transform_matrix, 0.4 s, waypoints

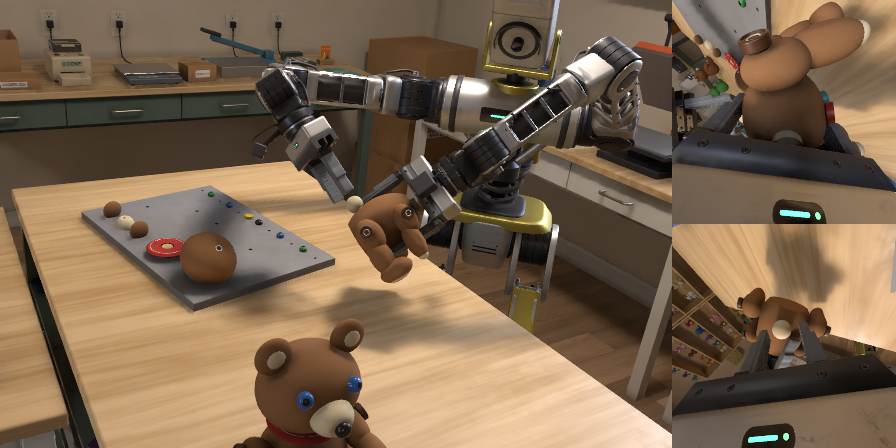R 526 -252 200, 21 68 -70, -62 -46 -64, 41. L 531 -168 156, 27 -70 -66, 56 67 -49, 98. Base. Camera 1607 17 625, -89 -22 -40, -28 96 8
right matrix: 0.757 -0.617 0.214 0.526 -0.569 -0.462 0.681 -0.252 -0.321 -0.637 -0.701 0.200; gripper: 0.041
left matrix: -0.786 0.558 0.266 0.531 0.241 0.673 -0.699 -0.168 -0.569 -0.486 -0.664 0.156; gripper: 0.098
base: 0.000 0.000 0.000

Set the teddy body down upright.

right matrix: 0.803 -0.506 0.316 0.521 -0.596 -0.662 0.454 -0.357 -0.021 -0.552 -0.833 0.178
left matrix: -0.787 0.555 0.269 0.530 0.235 0.673 -0.701 -0.168 -0.571 -0.489 -0.660 0.158; gripper: 0.088
